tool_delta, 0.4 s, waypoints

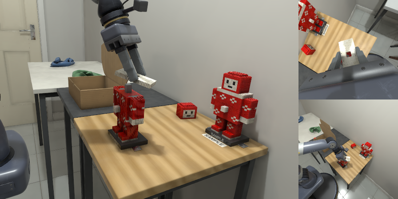R -24 108 543, 42 90 -14, -32 0 -95, 47. Base. Camera 321, 2 30 95, 100 -6 0

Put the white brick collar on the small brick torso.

R471469493473513549490 B500500500
